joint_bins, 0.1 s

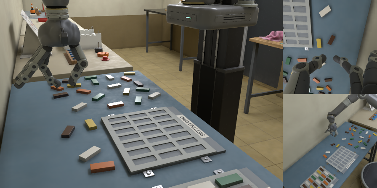R joints 0 53 25 82 -42 60 25, 678 175 161, 0 0 -100, 99 -14 0, 21, tips 0 -23 176, 30 122 159, 0 21 178, -30 122 159. Torso joints 915. Base. Camera 842 963 419, -44 -82 -37, -88 47 0

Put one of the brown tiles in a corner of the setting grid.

122 137 124 120 130 125 140 35 128 128 128 128 128 128 128 128 128 128 128 128 128 128 128 128
